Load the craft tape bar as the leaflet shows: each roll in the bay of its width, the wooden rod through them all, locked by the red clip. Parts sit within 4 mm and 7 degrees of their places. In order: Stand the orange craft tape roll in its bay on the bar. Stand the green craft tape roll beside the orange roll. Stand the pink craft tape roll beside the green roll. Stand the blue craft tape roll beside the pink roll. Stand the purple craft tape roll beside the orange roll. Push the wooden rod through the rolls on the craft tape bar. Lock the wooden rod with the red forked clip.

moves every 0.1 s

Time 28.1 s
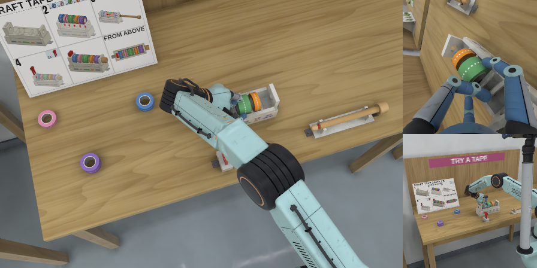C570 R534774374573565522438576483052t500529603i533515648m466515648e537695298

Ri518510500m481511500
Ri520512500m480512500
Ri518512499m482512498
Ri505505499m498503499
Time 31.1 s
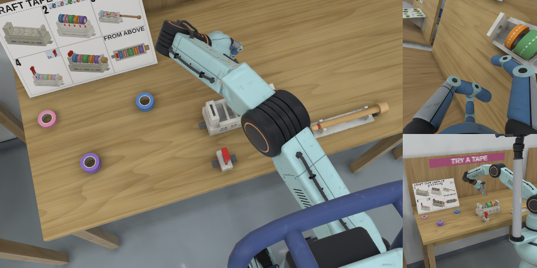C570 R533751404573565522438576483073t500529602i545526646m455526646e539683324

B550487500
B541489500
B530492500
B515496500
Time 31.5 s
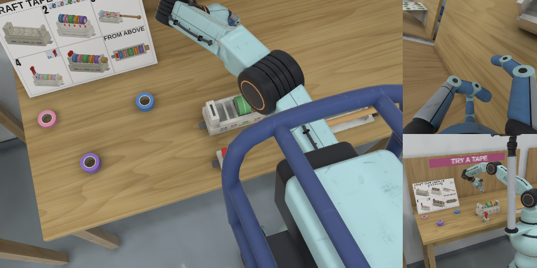C570 R533751424573565522438576483073t500528603i545526646m455526646e538683344

hold
hold
hold
hold
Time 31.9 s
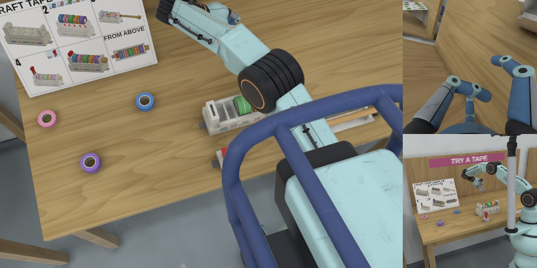C570 R533751423573565522438576483073t500528603i545526646m455526646e538683344

hold
hold
hold
R485503491507499503500
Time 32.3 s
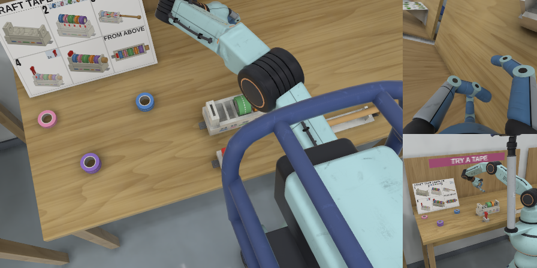C570 R533751424573565522438576483073t500529602i545526646m455526646e538683345

R470506484514499506500
R464506479517499508500
R464507479516499509500
R464507480516498511500
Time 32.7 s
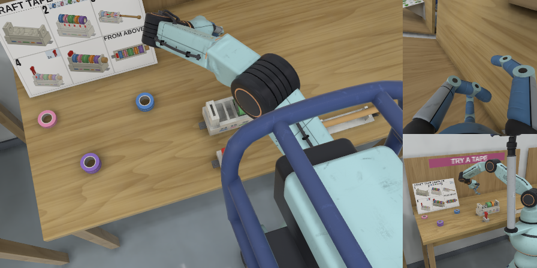C570 R518754416566565539430571499073t500528603i545526646m455526646e533677337

R464508481515498512500
R464508481514499513500
R465508481513499513500
R465509481512498514500
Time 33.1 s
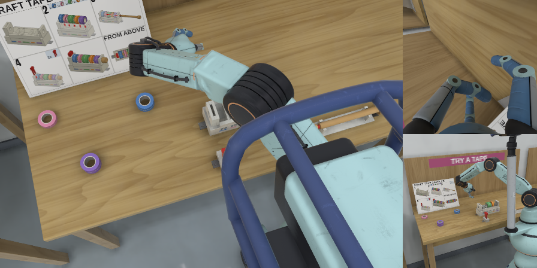C570 R502757409553565554418556512073t500529602i545526646m455526646e529673329

R464510482511498515500
R464509482510499516500
R465509482509499517500
R465509483508498518500
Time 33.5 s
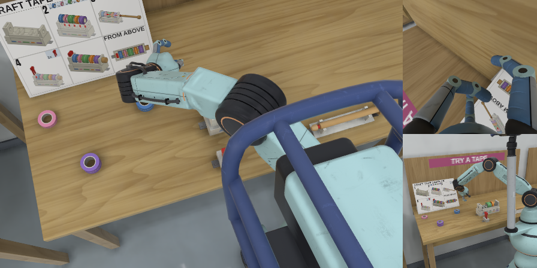C570 R486761401536566566407533517073t500528603i545526646m455526646e525671323

R464510483507498518500
R464510483506498518500
R464510484505498518500
R463510484503499519500
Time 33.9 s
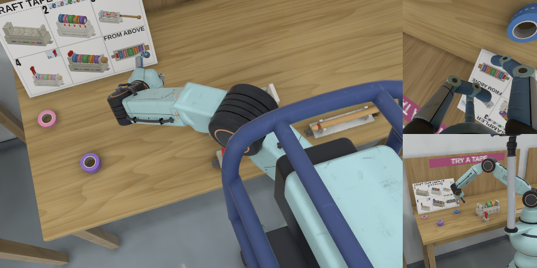C570 R469765394517566573402506517073t500529602i545526646m455526646e522672318

R464510484502499519500
R464509485501498519500
R463509485499498519500
R462510485498498519500
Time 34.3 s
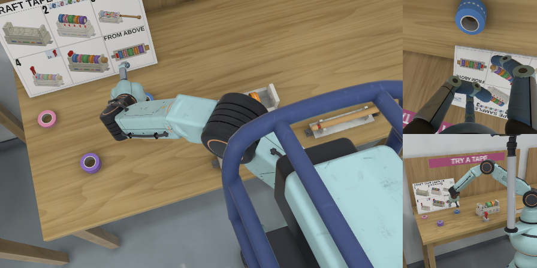C570 R452770388497567574404478516073t500528603i545526646m455526646e518674315

R462510485497498519500
R462509484495498519500
R462509485494499518500
R461509486493499518500
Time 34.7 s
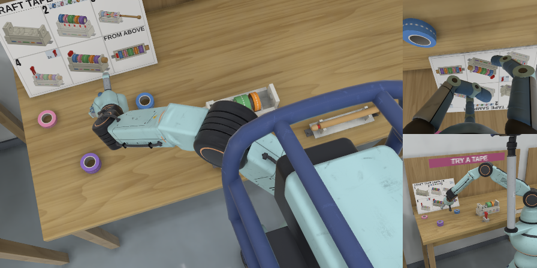C570 R435774381477567570413453517073t500528603i545526646m455526646e515678313

R461509485492498518500
R461508485491498517500
R461509485490499516500
R460509486489499516500
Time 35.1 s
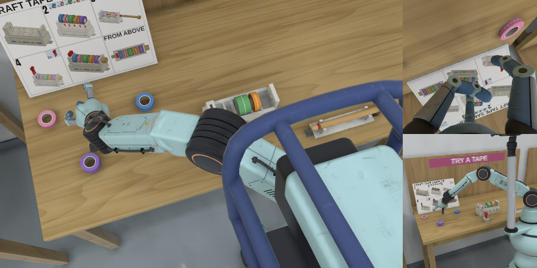C570 R417778374459568561427435523073t500529602i545526646m455526646e510685312

R461509486488498515500
R460510487487498514500
R461512488487499513500
R468517492490499509500
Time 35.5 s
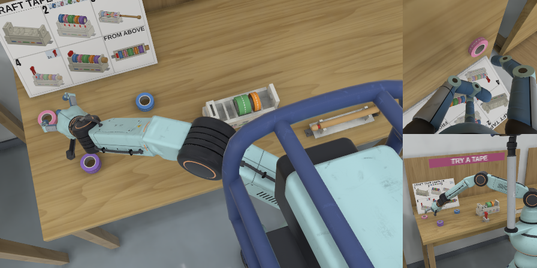C570 R400783367444568548441427535073t500528603i545526646m455526646e506696313

R478520497493499506500
R489514500
R496505501
hold
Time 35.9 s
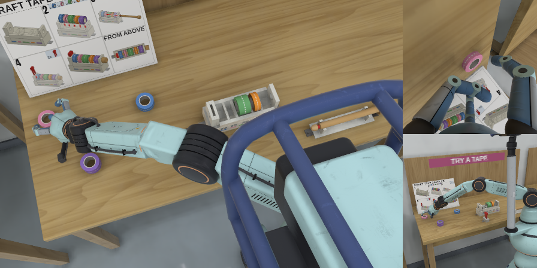C570 R394788366440568543445426540073t500529602i545526646m455526646e504705313

R500500501500499500500
hold
hold
R495510503
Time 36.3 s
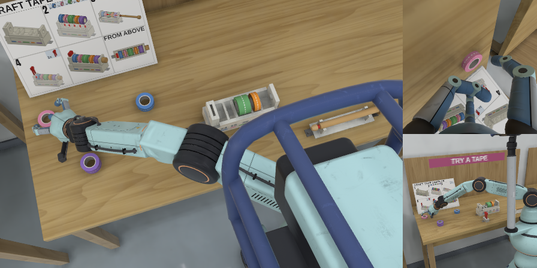C570 R394788366440568542445427539073t500528603i545526646m455526646e504705313

R489519506
R490522506
R493518503
R497510501
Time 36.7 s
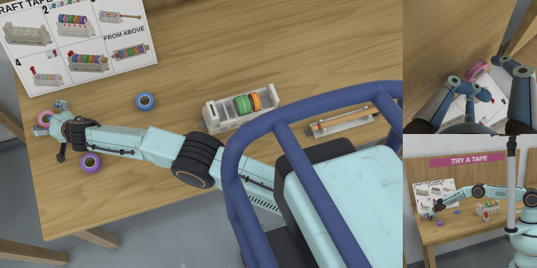C570 R390796368440568542444427539073t500529602i545526646m455526646e502719313

R499504501
hold
hold
Ri491494500m510494500
